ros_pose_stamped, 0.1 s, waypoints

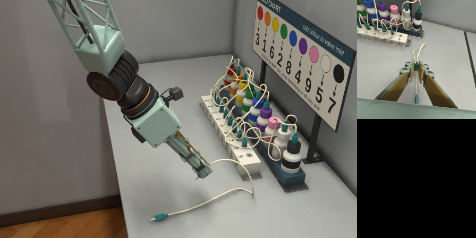R 353 -519 973, -4 -58 -82, -100 -3 7, 14. Base. Camera -421 -276 1630, 82 -20 -54, -24 -97 -1
pose: {position: {x: 0.3532, y: -0.5193, z: 0.9727}, orientation: {x: 0.692, y: -0.656, z: 0.193, w: 0.233}}
gripper: {position: 0.0142}
base: {forward: 0.0000, left: 0.0000, turn_left: 0.000}

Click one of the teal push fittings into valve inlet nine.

pose: {position: {x: 0.3987, y: -0.5871, z: 0.9858}, orientation: {x: 0.641, y: -0.622, z: 0.310, w: 0.325}}
gripper: {position: 0.0004}
base: {forward: 0.0006, left: 0.0000, turn_left: 0.000}
